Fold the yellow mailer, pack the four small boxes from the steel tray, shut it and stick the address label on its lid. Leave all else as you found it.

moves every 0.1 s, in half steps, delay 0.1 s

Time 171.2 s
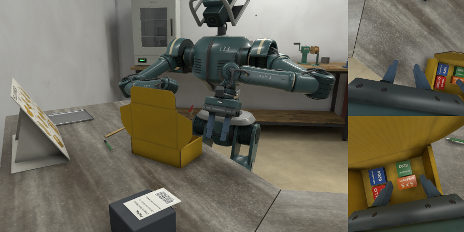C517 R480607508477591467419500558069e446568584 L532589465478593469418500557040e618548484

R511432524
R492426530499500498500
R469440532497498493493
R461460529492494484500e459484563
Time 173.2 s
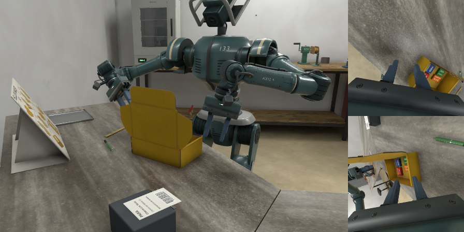C517 R453581529552567447444573539033e432563631 L530588464477597501407478529040e614549483

R484498485521516475500 L493496499530480504500
R486500484521516475500 L493494499529480504500
R485498483521518475500 L495494498529480506500
R485498483521518475500 L493494499531478505500
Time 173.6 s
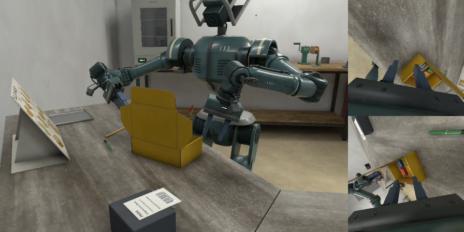C517 R450581526558565451465575557033e432564624 L529587464472594518405470508040e611551483

R486498484520516473500 L493494499530478504497
R483498483521516475500 L493494499529480504500
R483498483519516476500 L493494499529480506500
R486498484519516476500 L493494499531480505500
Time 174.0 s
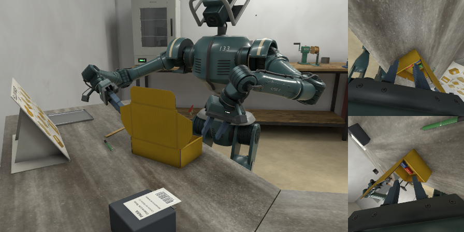C517 R447581522565560453488569572033e432564618 L527585464464587534407468485037e610552483

R486498484521516475500 L492492497530480504500
R483498483521518475500 L492492497529480504500
R485498483520518473500e499492478 L494492496529478504500
R485496483520518473500 L494492496531478505500
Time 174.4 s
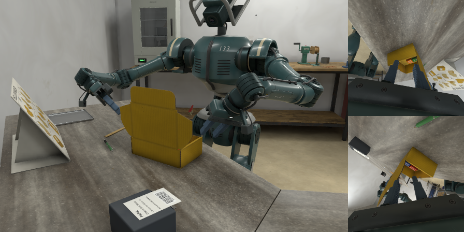C517 R443580519570554454510557582033e433564612 L526584464455576547412470464037e609555483

R483496482519516476500 L491492495531480505500
R483498482519516476500 L491492495529480504500
R485498483521516475500 L491492495529480504500e503506503
R483496483521518475500 L493490494531478505500
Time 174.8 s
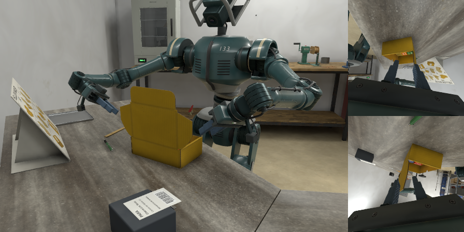C517 R440580515574547452531539587033e433562607 L524582463444563554420478444037e608558484

R485496483519516476497 L493492494531480505500
R483498482519516476500 L492492493530480504500
R483498482520518473500 L490492493530480504500
R483498482520518473500 L493492494529478506500
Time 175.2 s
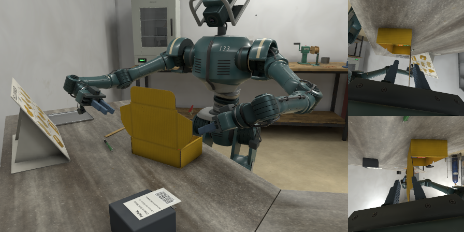C517 R436579511576540450548518586030e435562602 L522580461433547557431490428037e609560485

R485498483519514476500 L493490494527480505500
R491498491511508486500 L497494495517488503500
hold
L500500500
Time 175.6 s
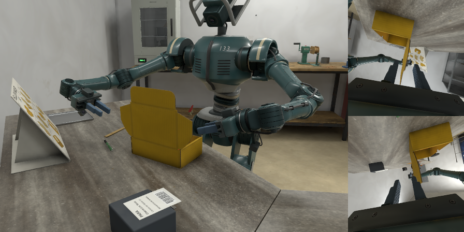C517 R433579508577534447557498582030e436561597 L521578460424534555442502419037e611563486

R500500500
R503500497 L495500503500500500497
R518500487 L474500516
R533500476 L451500532498502501500
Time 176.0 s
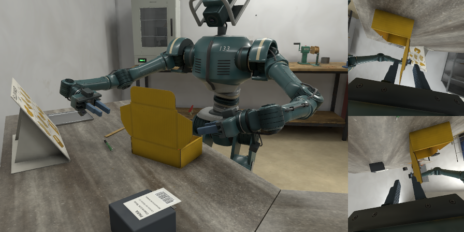C517 R434579507577534446558498582030e436561597 L521578460424534555442503418037e611563487

R542500472498500501500 L440500541498502501496
R541498474 L438500542498500501490
R524498485 L439500544e479504499
R506500495 L443500544500498500488
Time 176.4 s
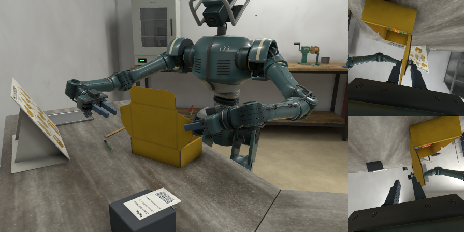C517 R442579502577534446558499582030e437563596 L508578468424534556441502419024e606566487

L459498535
L477500522500500500500
hold
hold
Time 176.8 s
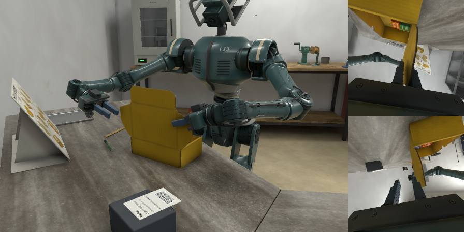C517 R442579501577534446558499582030e437564596 L499578475424534555442502419012e603566487

L500500500500500500488
hold
hold
hold
